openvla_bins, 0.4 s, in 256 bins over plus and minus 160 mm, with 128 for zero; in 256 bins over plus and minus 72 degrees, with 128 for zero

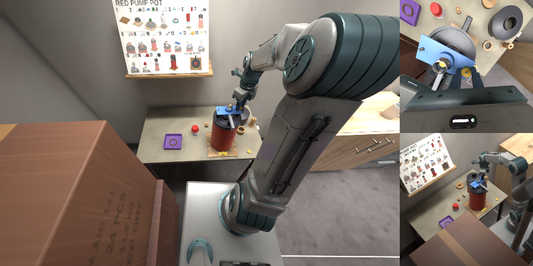R 202 -130 672, -1 58 81, 79 -50 36, 23. Base. Head 2 54. Camera 1512, 0 -58 -81

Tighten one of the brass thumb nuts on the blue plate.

128 128 128 127 181 201 41 128 128 128 128 128
